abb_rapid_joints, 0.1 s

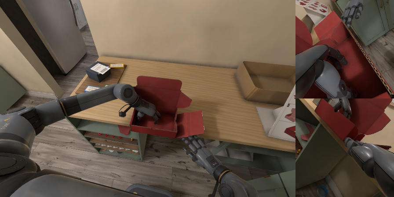R joints -42 27 -17 133 47 -29 -41, 344 -161 763, 33 25 -91, 73 55 41, 27, tips 58 103 74, 33 139 101, 6 154 101, -22 144 97. L joints 33 55 -52 95 -88 53 124, 462 84 819, 1 0 -100, -11 99 0, 63, tips 17 -7 124, 27 -86 125, 6 -87 125, -13 -40 67. Torso joints 659. Base. Head 12 50. Camera 123 15 1409, 63 13 -76, 21 -98 0
T_ROB_R: MoveAbsJ [-42.5,27.5,-17.2,132.5,47.2,-28.5,-40.7], vmax, fine, tool0;
T_ROB_R: g_MoveTo 26.9;
T_ROB_R: Set_thumb [57.5,102.9,73.8];
T_ROB_R: Set_index [32.8,138.7,100.7];
T_ROB_R: Set_middle [5.6,153.9,100.7];
T_ROB_R: Set_ring [-21.8,143.9,97.3];
T_ROB_L: MoveAbsJ [33.0,54.9,-51.9,94.8,-88.2,52.9,123.6], vmax, fine, tool0;
T_ROB_L: g_MoveTo 62.7;
T_ROB_L: Set_thumb [17.1,-7.3,124.0];
T_ROB_L: Set_index [27.2,-86.2,124.5];
T_ROB_L: Set_middle [5.6,-86.8,124.6];
T_ROB_L: Set_ring [-13.1,-40.2,66.8];
Set_torso [658.6];
Set_base [0.0,0.0,0.0];
Set_head [11.9,50.0];

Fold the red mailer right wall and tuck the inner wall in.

T_ROB_R: MoveAbsJ [-36.3,37.3,-15.5,132.9,58.5,-31.2,-42.4], vmax, fine, tool0;
T_ROB_R: g_MoveTo 28.7;
T_ROB_R: Set_index [33.4,142.1,96.7];
T_ROB_R: Set_middle [5.6,153.7,101.0];
T_ROB_R: Set_ring [-22.2,144.0,97.2];
T_ROB_L: MoveAbsJ [32.8,54.4,-52.4,93.6,-88.5,52.8,123.3], vmax, fine, tool0;
T_ROB_L: g_MoveTo 59.9;
T_ROB_L: Set_thumb [17.7,-9.6,124.4];
T_ROB_L: Set_index [27.1,-86.4,125.0];
T_ROB_L: Set_middle [5.6,-85.9,125.6];
T_ROB_L: Set_ring [-13.1,-40.2,66.3];
